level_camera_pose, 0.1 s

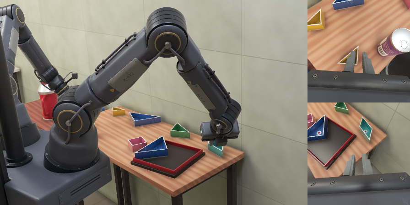R 159 574 1184, -5 71 70, 100 0 6, 16. L -363 617 1666, 59 81 -6, -10 -1 -100, 16. Camera 1375, -2 34 94, 100 7 0
R540643546495571570600500506016 L409654666559581494490499400016

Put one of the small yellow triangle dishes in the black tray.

R549639536496571570600500506016 L410656667557582495491501400016
